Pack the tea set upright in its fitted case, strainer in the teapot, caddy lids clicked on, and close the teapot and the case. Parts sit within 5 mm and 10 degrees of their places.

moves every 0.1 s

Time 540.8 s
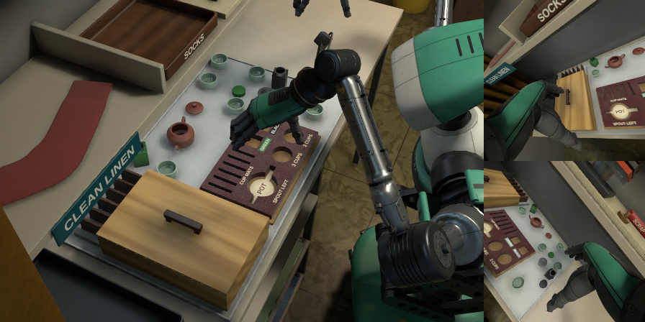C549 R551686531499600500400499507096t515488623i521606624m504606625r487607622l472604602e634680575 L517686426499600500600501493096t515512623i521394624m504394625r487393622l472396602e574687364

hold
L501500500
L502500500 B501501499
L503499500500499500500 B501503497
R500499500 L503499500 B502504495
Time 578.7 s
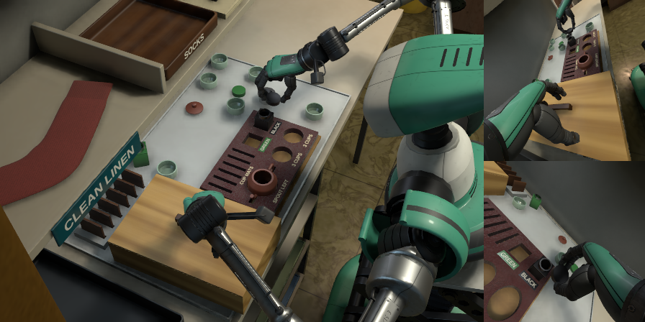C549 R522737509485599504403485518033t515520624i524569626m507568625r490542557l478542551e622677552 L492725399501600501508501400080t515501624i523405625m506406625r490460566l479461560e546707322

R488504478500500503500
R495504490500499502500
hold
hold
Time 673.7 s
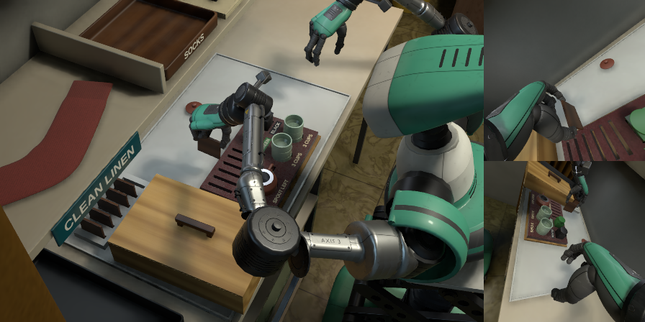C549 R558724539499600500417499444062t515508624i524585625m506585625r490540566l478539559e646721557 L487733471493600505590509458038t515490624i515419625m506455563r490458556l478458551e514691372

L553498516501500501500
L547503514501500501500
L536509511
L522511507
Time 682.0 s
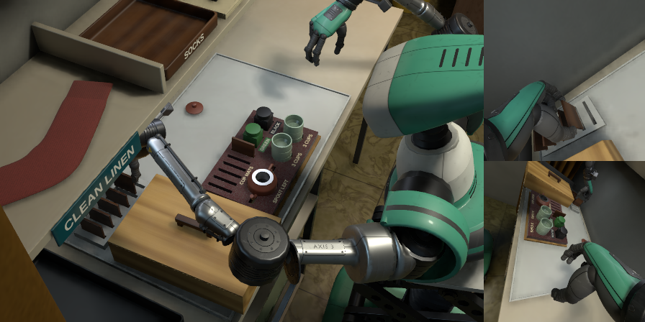C549 R558724539499600500417499444062t515508624i524585625m506585625r490540566l478539559e647721557 L434737448499600501590501457037t515489624i515418626m506456568r490460560l479461555e511701374

L517473527500500501500m500500497r500499497l500500498e502485515
L524488538e501490519
L528497544500500502500t502477497m500500497r500499498l500499498e501492521
L529498545e502493523
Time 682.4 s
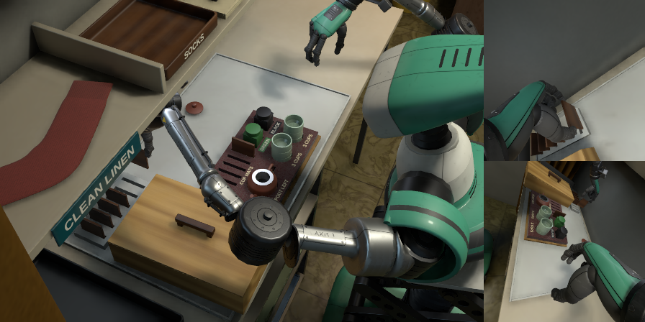C549 R558724539499600500417499444062t515508624i524585625m506585625r490540566l478539559e646721557 L442730462498600501590502457037t515489624i515418626m506456565r490459558l479461553e512696382

L530497545501500502500e502494525
L531498544m500499499r499499499l500499499e503495527
L534498539501500501500e504494521
L539497531501500502500e504492513
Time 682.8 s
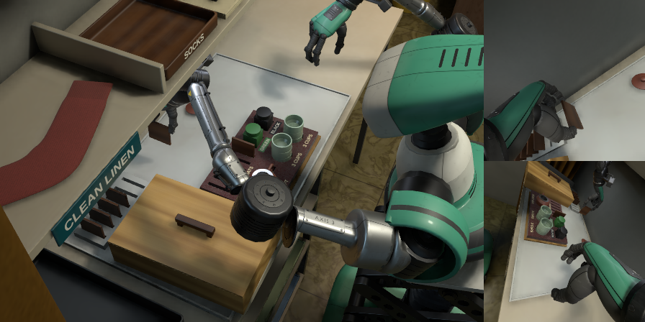C549 R558724539499600500417499444062t515508624i524585625m506585625r490540566l478539559e646721557 L455729481496600502590504457037t515489624i515418626m506455563r490458556l478459551e513693392

L545497513501500502500e502492495
L549496496e501490480
L550498484501500501500e501491472
L550497481502500501500e502492471
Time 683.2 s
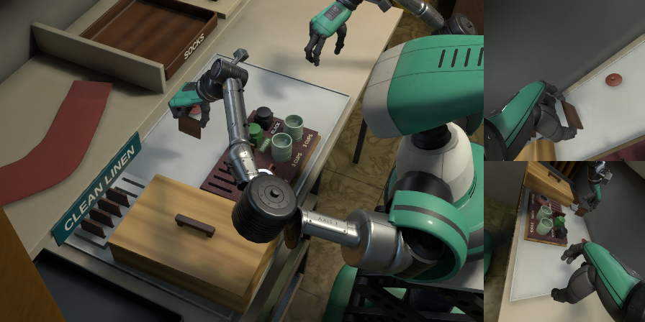C549 R558724539499600500417499444062t515508624i524585625m506585625r490540566l478539559e646721557 L474729482493600503590507457037t515489624i515418626m506455563r490458556l478459551e514689386

L550497480e504490473
L550499479500501500500
L548502480500501500500
L544506482500500500500
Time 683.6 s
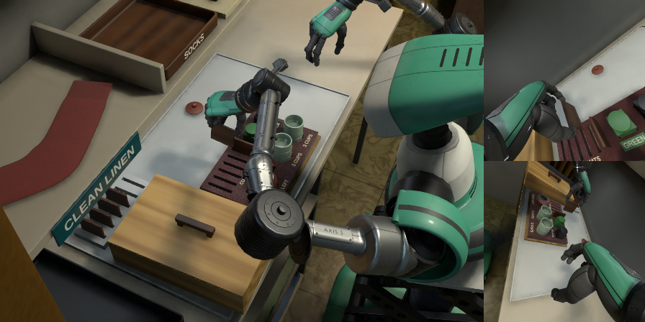C549 R558724539499600500417499444062t515508624i524585625m506585625r490540566l478539559e647721557 L495729475491599505589510456037t515489624i515418626m506455563r490458556l478459551e515686376

L529516488500500500500
L513523494
L503519498e499503500
L500508499
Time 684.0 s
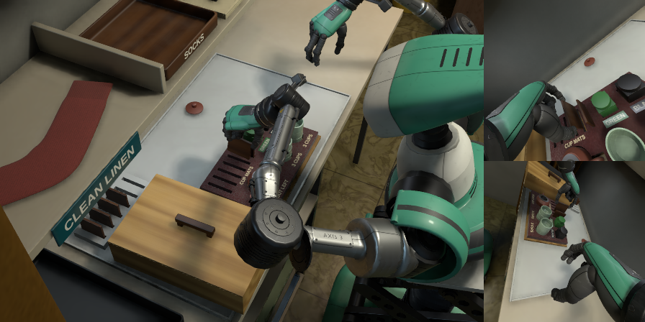C549 R558724539499600500417499444062t515508624i524585625m506585625r490540566l478539559e647721557 L502736472491599505589510457037t515489624i515418626m506455563r490458556l478459551e515688374

L500500500
hold
hold
L500502499500499500500
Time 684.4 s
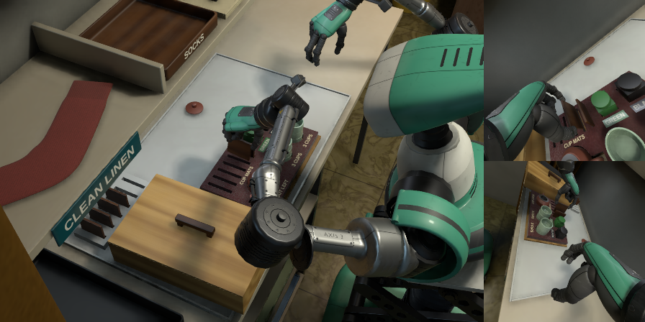C549 R558724539499600500417499444062t515508624i524585625m506585625r490540566l478539559e647721557 L502736472491599505589510456037t515489624i515418626m506455563r490458556l478459551e515688374

L500504499500499501500
L500505499500499501500
L500504500
hold
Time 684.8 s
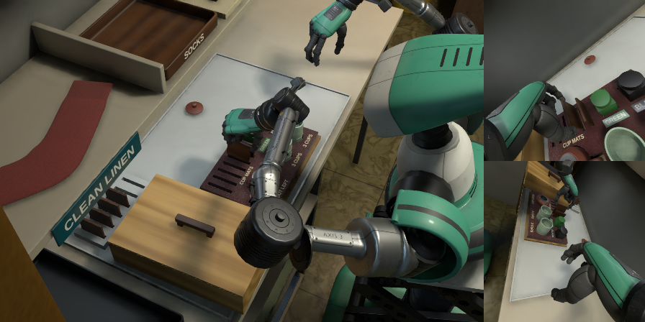C549 R558724539499600500417499444062t515508624i524585625m506585625r490540566l478539559e647721557 L502738472490599505590511458037t515489624i515418626m506455563r490458556l478459551e515688375

hold
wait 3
L501499499t503477497r500499499l500499500
hold
hold
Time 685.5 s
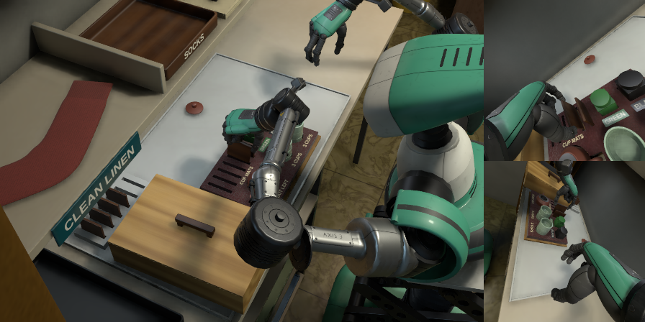C549 R558724539499600500417499444062t515508624i524585625m506585625r490540566l478539559e647721557 L503738471490599505590511458037t516489624i515418626m506455563r490457556l478458551e515688375

L500499500
hold
hold
L500502500
L501504500
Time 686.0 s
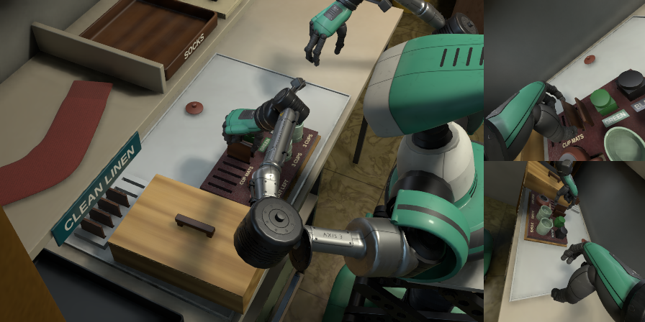C549 R558724539499600500417499444062t515508624i524585625m506585625r490540566l478539559e647721557 L502739472490599505590511458037t516489625i515418626m506455563r490457556l478458551e515688375

L502504499
L502502499500500499500
L500505500498500495500
L497507502496500492500
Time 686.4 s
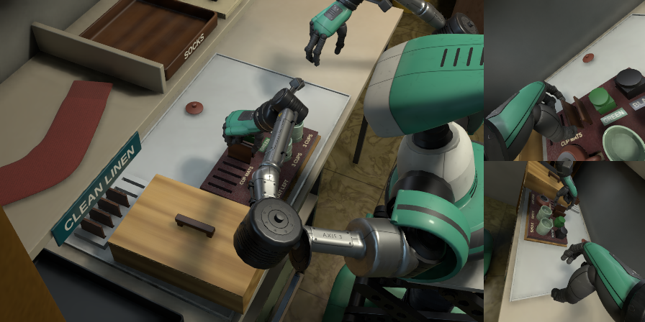C549 R558724539499600500417499444062t515508624i524585625m506585625r490540566l478539559e647721557 L503740472494600504590507458037t516488625i515417626m506455563r490457556l478458551e515689375

L496510502496501493500
L497511501498500496500t500478496i502523496
L499507500
L500503500500500500500
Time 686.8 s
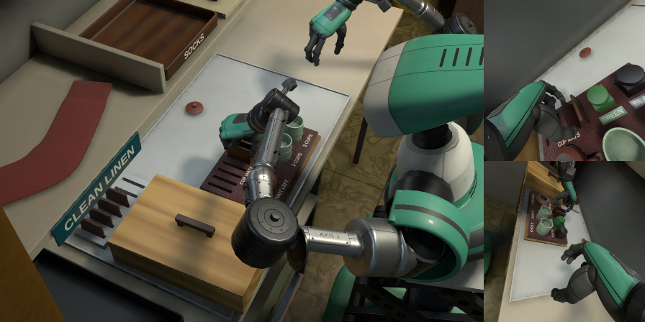C549 R558724539499600500417499444062t515508624i524585625m506585625r490540566l478539559e647721557 L502743472500600501590501457037t516489624i515418625m506455563r490457556l478458551e514691376

L500501500
L500501500
hold
hold
L500500500t501483498i501517498
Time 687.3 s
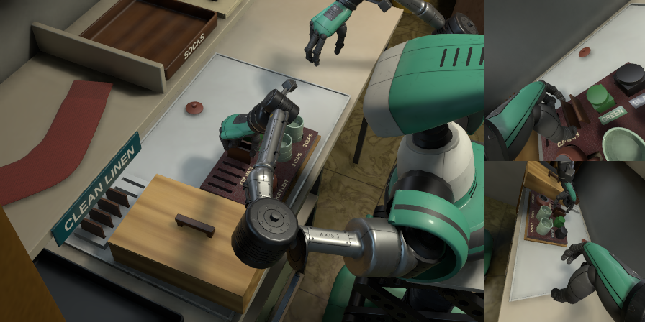C549 R558724539499600500417499444062t515508624i524585625m506585625r490540566l478539559e647721557 L502744472500600501590501457037t515489624i515418625m506455563r490457556l478458551e514691376

L500501500t500494500i500506500
Lt500501500i500499500
Lt500501500i500499500
L500498500t500501500i500498500
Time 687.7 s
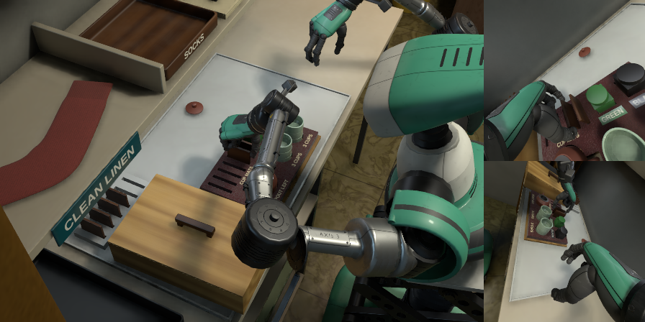C549 R558724539499600500417499444062t515508624i524585625m506585625r490540566l478539559e647721557 L502744472500600501590501457041t515491624i515416625m506455563r490457556l478458551e514691376

L500496499t500502500i500498500
L499486498t500506500i500495500m500500502r500501501l500501501
L494476495t500507500i500493500m500501506r500501502l500500503
L481477486t500505500i500495500m500502507r500500505l500501504e504495484
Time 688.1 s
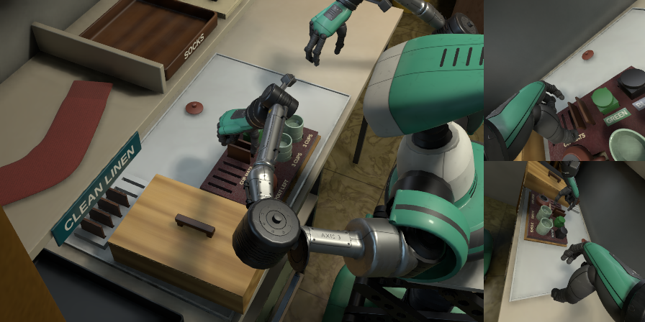C549 R558724539499600500417499444062t515508624i524585625m506585625r490540566l478539559e647721557 L500738471499600501590501457049t515497624i515410625m506456567r490458557l478459553e514690375

L469485476t500502500m500501507r500501504l501503504e504501476
L461493470499500499500m500500505r500502507l501502505e504505472
L458496468r500501505e504508473
L457496469500500500500m500500502r500500504e505508473
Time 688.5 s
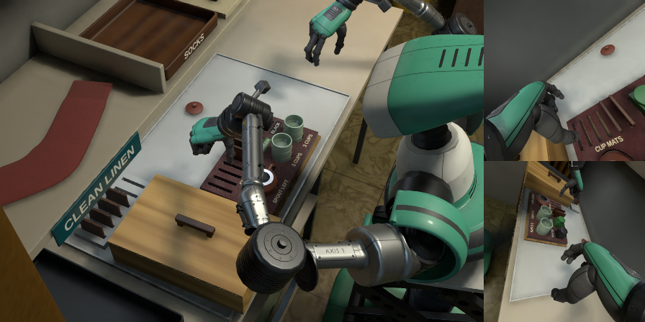C549 R558724539499600500417499444062t515508624i524585625m506585625r490540566l478539559e647721557 L484735458500600500590500457050t515498624i515409625m506457573r490460564l478461558e516691365

L458497469r500500502l501500502
L456497472m500500501
L454498476
L451498482
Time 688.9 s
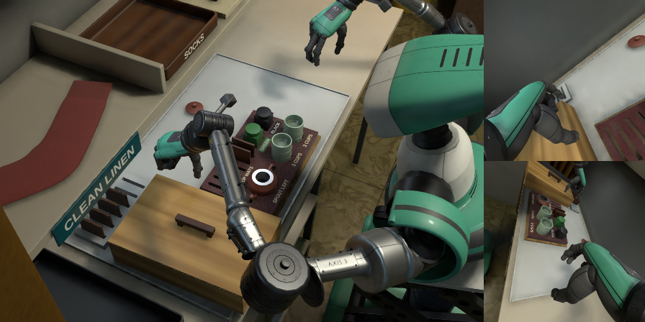C549 R558724539499600500417499444062t515508624i524585625m506585625r490540566l478539559e647721557 L466734447500600501590500457050t515498624i515409625m506457574r490460566l479461560e517695357

L450498487e497502506
L449499491
L449499493
L450501493
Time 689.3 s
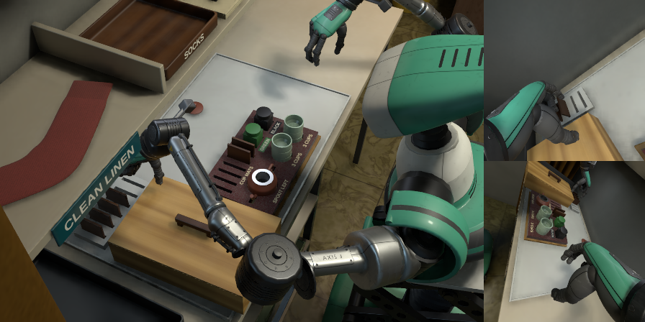C549 R558724539499600500417499444062t515508624i524585625m506585625r490540566l478539559e646721557 L445733443501600501590500457050t515498624i515409625m506457574r490460566l479461560e515697362

L453503493501500501500
L463509495501500502500
L475515497
L488512499
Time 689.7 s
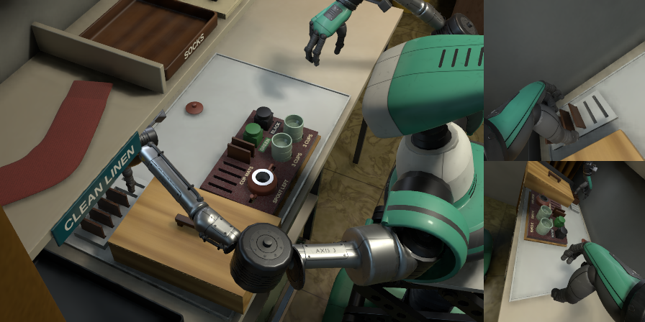C549 R558724539499600500417499444062t515508624i524585625m506585625r490540566l478539559e646721557 L431738440500600501590501457050t515498624i515409625m506457574r490460566l479461560e512700370

hold
hold
L501500500
hold
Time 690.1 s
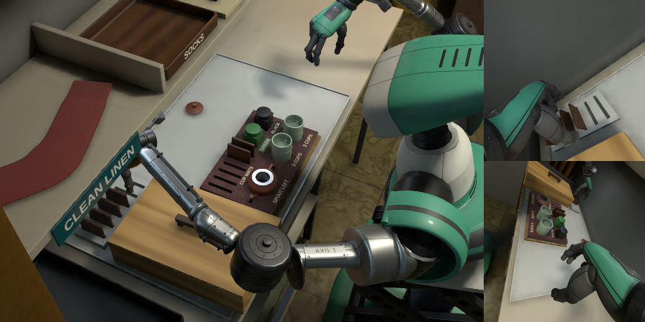C549 R558724539499600500417499444062t515508624i524585625m506585625r490540566l478539559e646721557 L430738440499600501590502457050t515498624i515409625m506457574r490460566l479461560e512701370

hold
hold
L500500500
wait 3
L501507501500499499500e500499501
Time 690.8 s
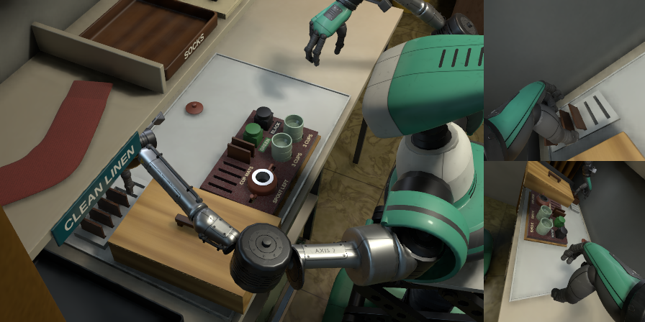C549 R558724539499600500417499444062t515508624i524585625m506585625r490540566l478539559e646721557 L430738440499600501590502457050t515498624i515409625m506457574r490460566l479461560e512701370

L502515501
L501518500499499499500
L500517499
L500510500500500500500
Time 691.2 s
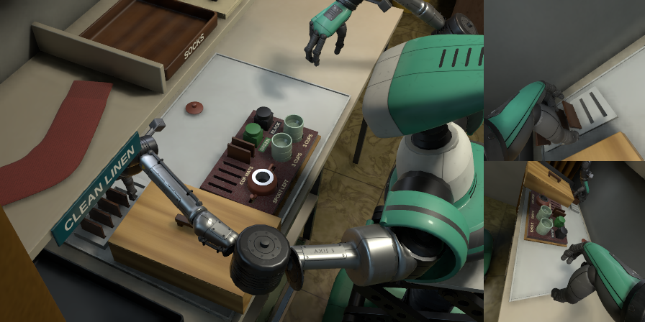C549 R558724539499600500417499444062t515508624i524585625m506585625r490540566l478539559e647721557 L431746440500600501591500458050t515498624i515409625m506457574r490460566l479461560e512703370

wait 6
L500499500
hold
L500499500
hold
hold
Lt500495500i500505500
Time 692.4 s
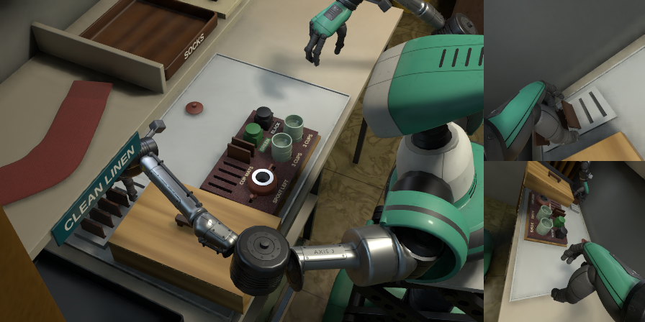C549 R558724539499600500417499444062t515508624i524585625m506585625r490540566l478539559e647721557 L431746440500600501591500458050t515498624i515409625m506457574r490460566l479461560e512703370

hold
Lt500495500
Lt500495500i500505500
Lt500495500
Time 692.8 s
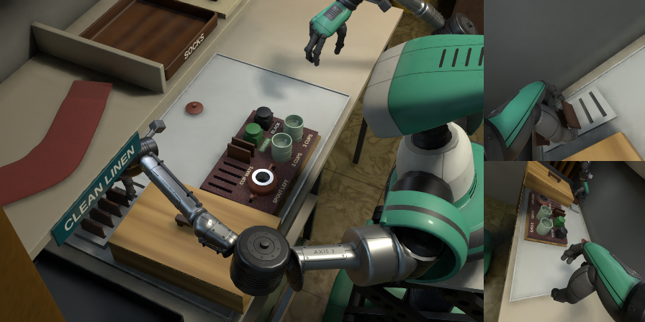C549 R558724539499600500417499444062t515508624i524585625m506585625r490540566l478539559e647721557 L431746440500600501591500458042t515492624i515414625m506457574r490460566l479461560e512703370

Lt500496500i500505500
Li500503500
Lt500489499i501511499m500500498r500500498l500500498
Lt501481498i502519498m500500497r500500497l500500497
Lt501478497i502522497m500500497r500500497
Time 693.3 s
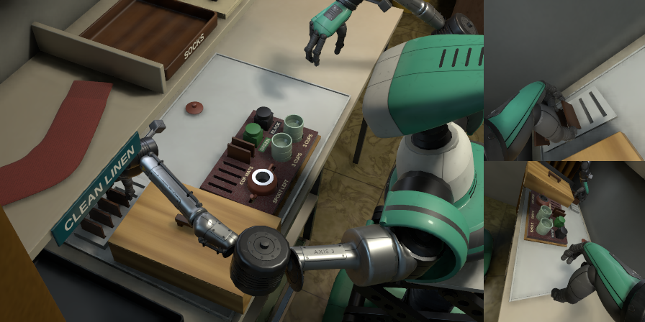C549 R558724539499600500417499444062t515508624i524585625m506585625r490540566l478539559e647721557 L431746440500600501591500458037t515489624i515417625m506457572r490460564l479461558e512703370

L500492500t502477497i502523497m500500497r500500497l501499497
L501478500m500500497r500500497
L507471508m500500497r500500497l501499498
L518474520500500501500t501477497m500500497r500500497l500500498
